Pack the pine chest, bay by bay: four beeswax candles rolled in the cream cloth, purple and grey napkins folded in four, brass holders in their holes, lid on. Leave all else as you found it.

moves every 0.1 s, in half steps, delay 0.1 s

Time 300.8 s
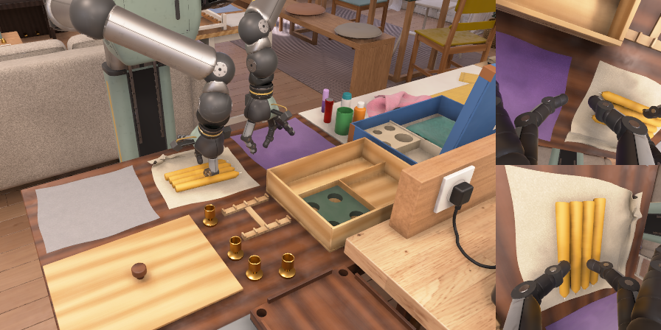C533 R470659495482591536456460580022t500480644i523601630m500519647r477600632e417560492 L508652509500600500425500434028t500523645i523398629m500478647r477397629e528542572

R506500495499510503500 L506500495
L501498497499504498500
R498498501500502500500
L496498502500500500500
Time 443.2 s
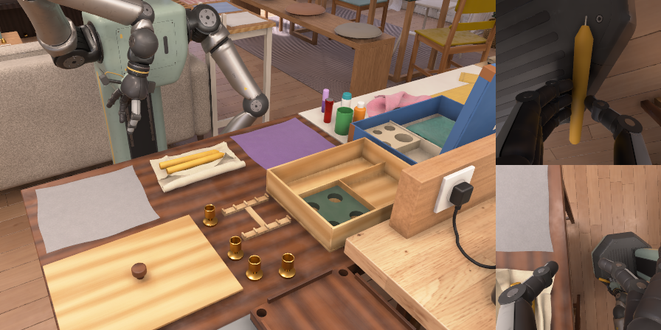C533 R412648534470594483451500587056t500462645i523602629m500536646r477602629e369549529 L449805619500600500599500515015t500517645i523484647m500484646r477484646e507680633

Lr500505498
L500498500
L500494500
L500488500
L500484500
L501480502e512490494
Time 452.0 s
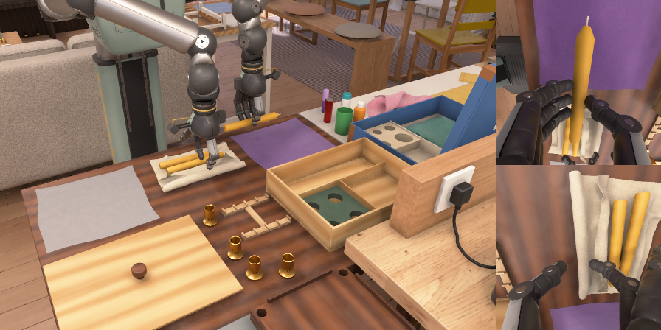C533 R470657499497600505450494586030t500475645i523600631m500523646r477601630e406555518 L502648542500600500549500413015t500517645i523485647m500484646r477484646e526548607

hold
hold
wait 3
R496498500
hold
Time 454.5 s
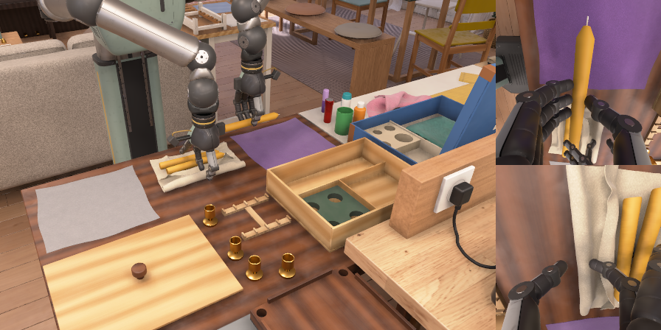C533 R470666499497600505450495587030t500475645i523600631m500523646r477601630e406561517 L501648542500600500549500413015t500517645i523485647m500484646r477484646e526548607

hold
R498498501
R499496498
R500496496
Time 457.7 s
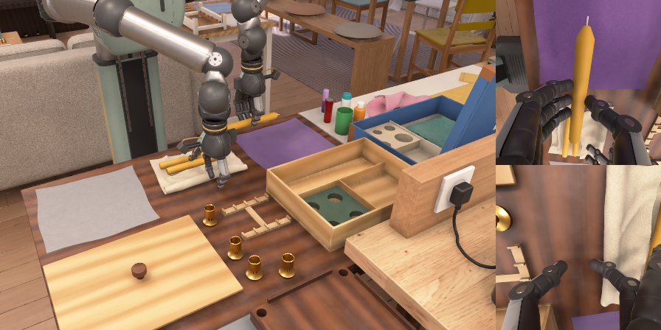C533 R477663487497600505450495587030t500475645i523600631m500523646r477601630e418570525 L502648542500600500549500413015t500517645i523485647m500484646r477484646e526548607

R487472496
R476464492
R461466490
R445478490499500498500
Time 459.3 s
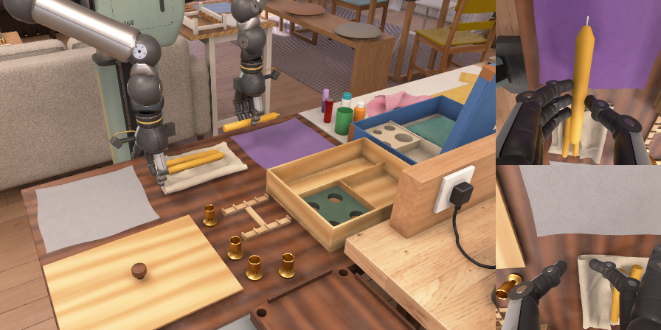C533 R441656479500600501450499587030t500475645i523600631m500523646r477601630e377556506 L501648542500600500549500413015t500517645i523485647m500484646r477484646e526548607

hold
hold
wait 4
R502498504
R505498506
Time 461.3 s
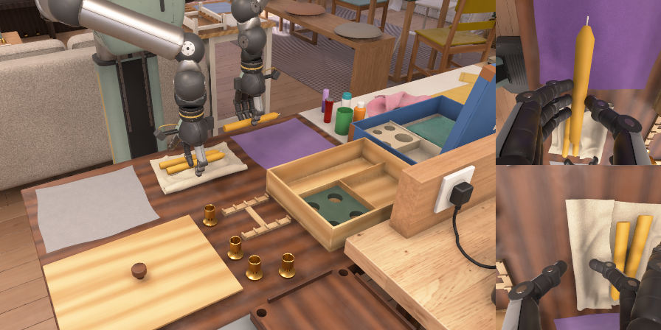C533 R463659494498600504450496587030t500475645i523600631m500523646r477601630e398560513 L501648542500600500549500413015t500517645i523485647m500484646r477484646e526548607

R528514515
R519518506
R509516500
R504514498
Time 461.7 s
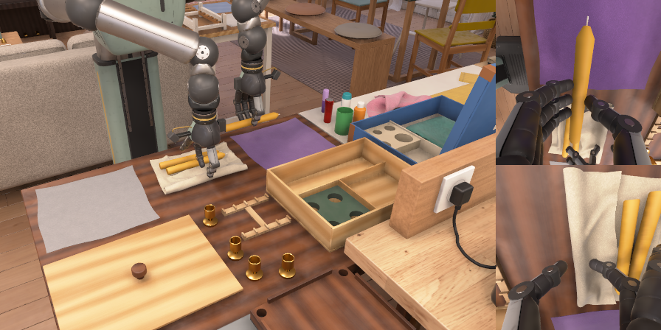C533 R470662497497600505450494587030t500475645i523600631m500523646r477601630e406563516 L502648542500600500549500413015t500517645i523485647m500484646r477484646e526548607

R503512496
R503510496
R501506497
R500504500
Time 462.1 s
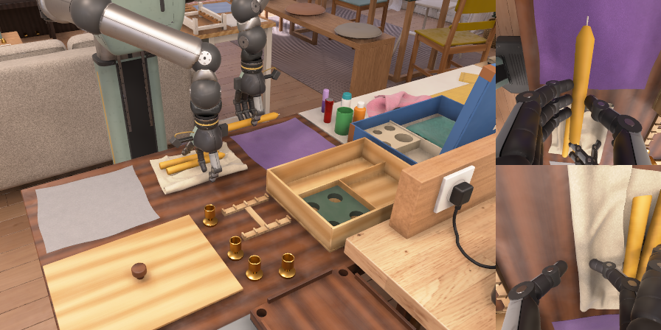C533 R471665496497600505450494587030t500475645i523600631m500523646r477601630e408566517 L501648542500600500549500413015t500517645i523485647m500484646r477484646e526548607

R498502501
hold
hold
hold
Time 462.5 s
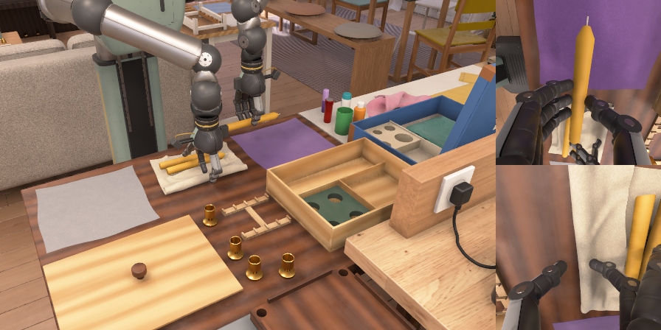C533 R472666496497600505450494587030t500475645i523600631m500523646r477601630e408566518 L501648542500600500549500413015t500517645i523485647m500484646r477484646e526548607

R500498500
R499498498
R501498497
R502496495
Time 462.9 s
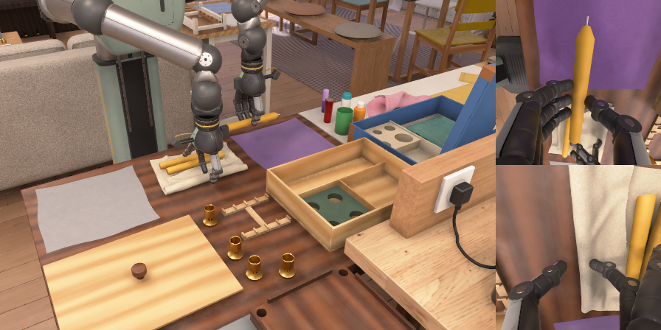C533 R472666496497600505450494587030t500475645i523600631m500523646r477601630e408566518 L502648542500600500549500413015t500517645i523485647m500484646r477484646e526548607

R501496493m500500501
R503496492
R504496491
R504496491
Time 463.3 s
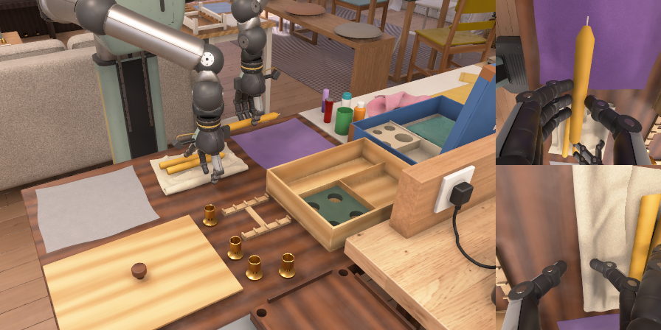C533 R473665494497600505450494587031t500475645i523600631m500524647r477601630e410567519 L501648542500600500549500413015t500517645i523485647m500484646r477484646e526548607

R504498489m500498500
R504498489
R504498489m500498499
R504500491
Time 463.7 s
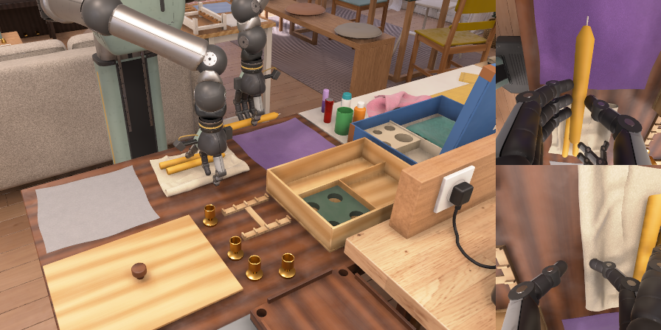C533 R475665491497600505450494587030t500475645i523600631m500523647r477601630e413568521 L501648542500600500549500413015t500517645i523485647m500484646r477484646e526548607

R504502489
R504502489
R504500491
R503500492m500501501 Lt500490496i500508497m500504499r500504499
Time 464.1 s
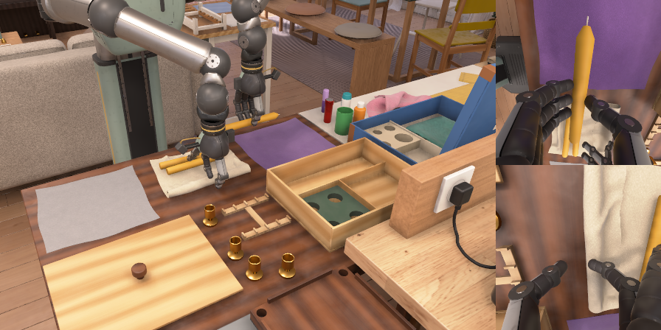C533 R476665489497600505450494587028t500475645i523600631m500521646r477601630e416569523 L502648542500600500549500413015t500517645i523485647m500484646r477484646e526548607

R503500492
R501502493m500501500
R500500496
R499498498
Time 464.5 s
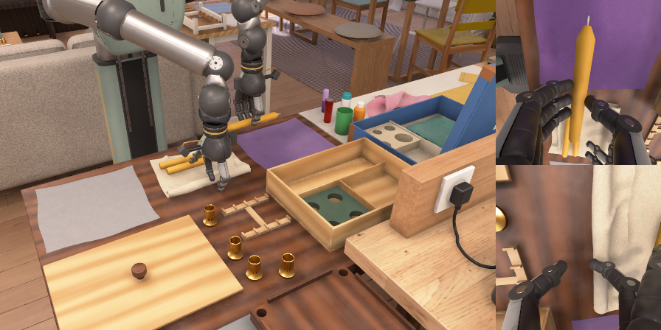C533 R477666487497600505450494587029t500475645i523600631m500522647r477601630e419572526 L502648542500600500549500413015t500517645i523485647m500484646r477484646e526548607

R497498499
hold
R496498502
R498494501
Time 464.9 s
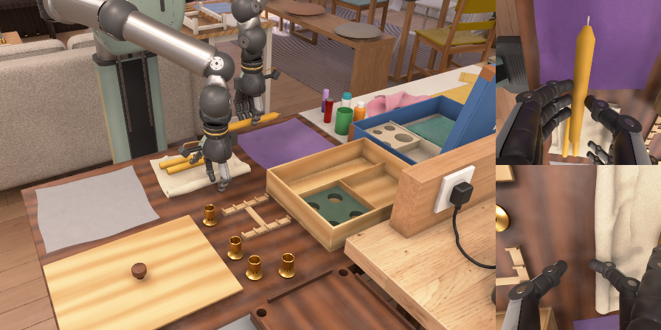C533 R478666486497600505450494587030t500475645i523600631m500523646r477601630e420573527 L502648542500600500549500413015t500517645i523485647m500484646r477484646e526548607

R496490502
R495486503
R492484506
R490484512
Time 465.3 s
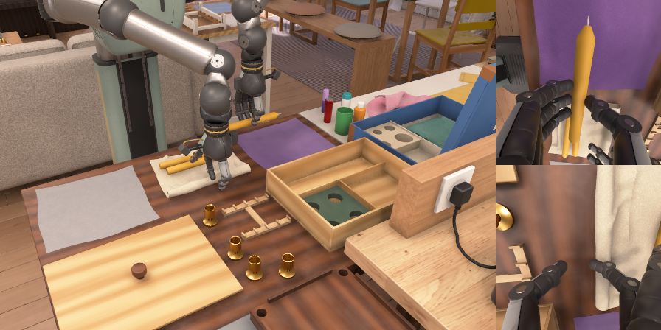C533 R478664486497600505450495587030t500475645i523600631m500523646r477601630e420572527 L502648542500600500549500413015t500517645i523485647m500484646r477484646e526548607

R492488511
R494494505
hold
hold
hold
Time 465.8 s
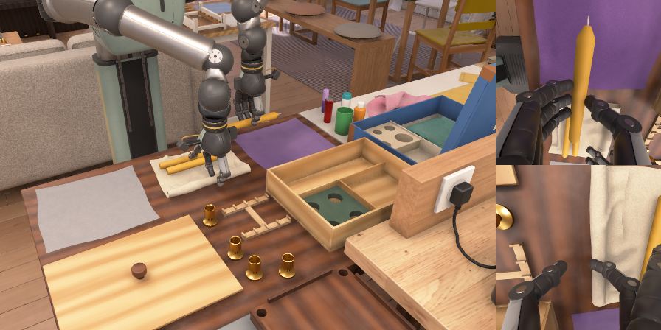C533 R477662487497600505450495587030t500475645i523600631m500523646r477601630e418569525 L502648542500600500549500413015t500517645i523485647m500484646r477484646e526548607

hold
R493498504
hold
R493498504
hold
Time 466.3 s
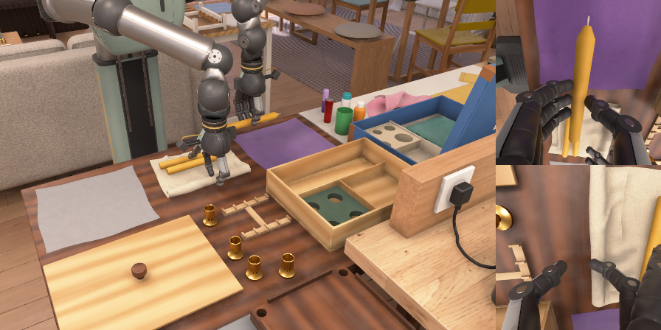C533 R477662487497600505450494587030t500475645i523600631m500523646r477601630e418569525 L501648542500600500549500413015t500517645i523485647m500484646r477484646e526548607

hold
R494498501500498500500
R491494500498496501500
R484488499498492501500
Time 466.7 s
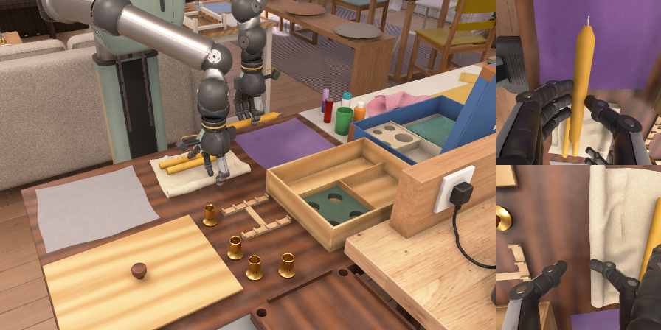C533 R476662487497600505449494586030t500475645i523600631m500523646r477601630e418569525 L502648542500600500549500413015t500517645i523485647m500484646r477484646e526548607

R475482499498486501500
R463476498496480502500 L496498500
R453470497495474503500 L491498496
R445470494496470505500 L483498488
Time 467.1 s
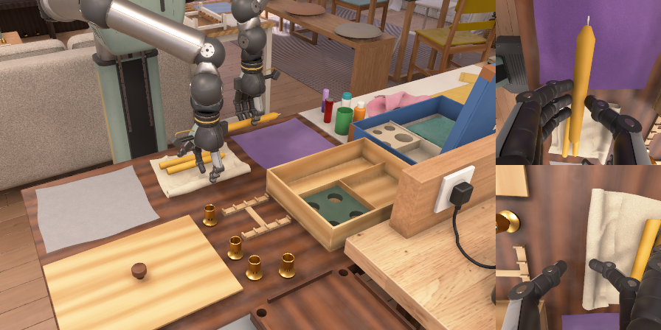C533 R471658486496600502439496579030t500475645i523600631m500523646r477601630e412563521 L501648542500600500549500413015t500517645i523485647m500484646r477484646e526548607

R442474491496470505500 L474500480
R446482491495468503500 L463502467
R452490493492468502500 L452504459
R452496493492470502500 L447504457e457506450
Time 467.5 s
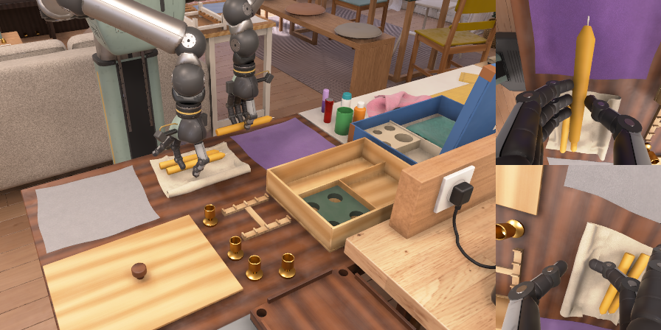C533 R460653484494600496422498562030t500475645i523600631m500523646r477601630e401554516 L495649536500600500549500413015t500517645i523485647m500484646r477484646e522549601

R449496492492468502500e455490482 L445504454e451506448
R448494490492468502500e455492482 L447502453497498499500e450510449
R448496490493468504500e455488487 L445504454
R451496491492470502500e454496485 L445504454
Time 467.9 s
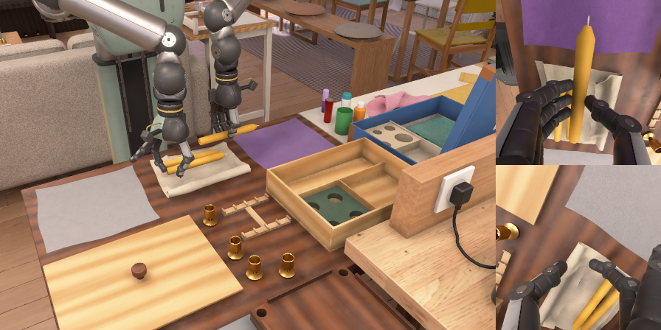C533 R449653481494599488409500542030t500475645i523600631m500523646r477601630e390550512 L484650525500600500549500413015t500517645i523485647m500484646r477484646e512550591

R453496495492470502500e452502484 L448504455
R458496497492470502500e456498489 L450508454500498500500
R467498497492470502500 L450514458
R472498498492468502500 L457524464
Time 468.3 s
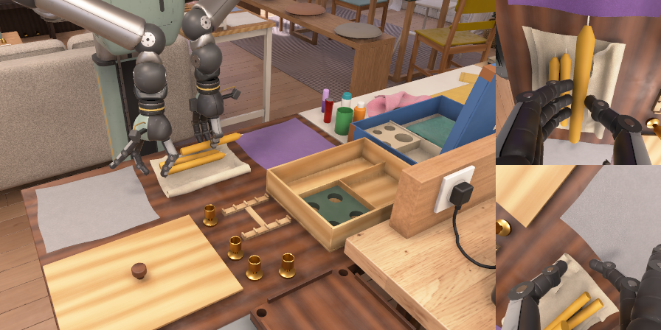C533 R439652479497598481402500519030t500475645i523600631m500523646r477601630e379548509 L472652515500600500550500414015t500517645i523485647m500484646r477484646e500553581

R481498503494468501500e465504493 L469534473
R487498505493468499500e463514489 L480536483
R488500504493470499500e467512492 L491532491
R491500505495468498500e470514493 L495526496
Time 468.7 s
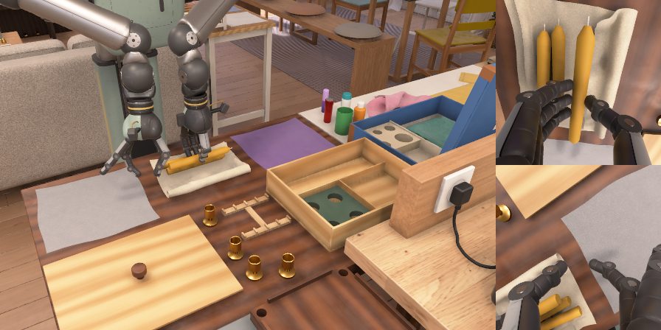C533 R435652479502597475400501495030t500475645i523600631m500523646r477601630e370548507 L466660509500600500550500413015t500517645i523485647m500484646r477484646e490559575

R494500505495468498500e467518492 L496522502
R495500507493468499500e470516493 L497518504
R495500507493470499500 L499514503
R496500505492470497500e471512497 L501512502
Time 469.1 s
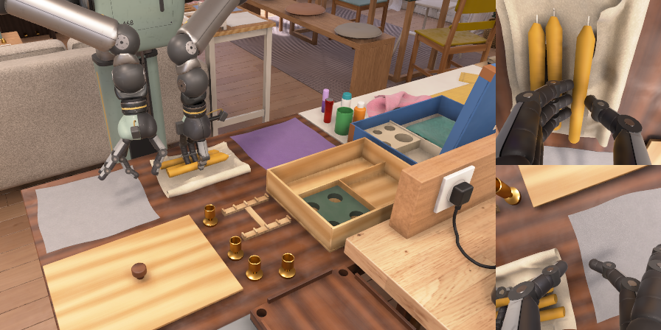C533 R434653479509596472404500471030t500475645i523600631m500523646r477601630e362551506 L465665508500600500550500413015t500517645i523485647m500484646r477484646e489563573

R496500505495472498500e468522494 L501510502
R498500505495478498500 L501506502
R499498503495484498500 L501504502
R498498505497490499500
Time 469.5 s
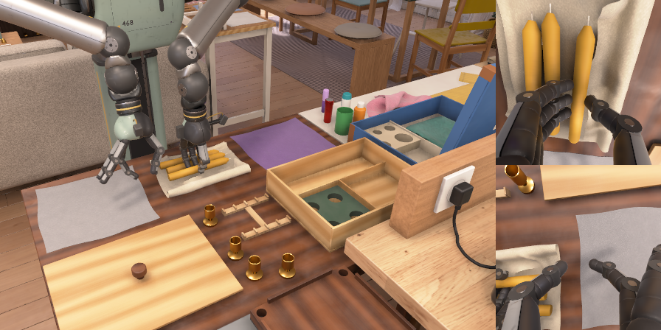C533 R433653480516594470412500453030t500475645i523600631m500523646r477601630e356554505 L465667508500600500550500413015t500517645i523485647m500484646r477484646e489565573

L500500504
R499498503500498500500
hold
hold
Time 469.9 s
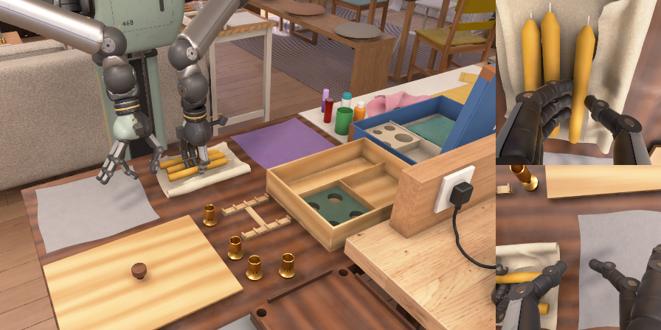C533 R433653480517594470414500450030t500475645i523600631m500523646r477601630e354554505 L465668508500600500550500413015t500517645i523485647m500484646r477484646e489565573

hold
hold
R502498504
R504498503 L503496505
R505498502
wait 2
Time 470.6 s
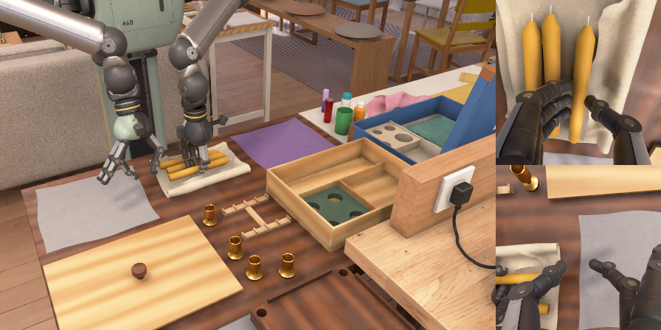C533 R433653480517594470414500450030t500475645i523600631m500523646r477601630e354554505 L465667508500600500550500413015t500517645i523485647m500484646r477484646e489565573

hold
Lt500494498i500504498m500503499r500503499
Lt500499500i500501500m500501500r500501500
Lt500501500i500499500m500499500r500499500
hold
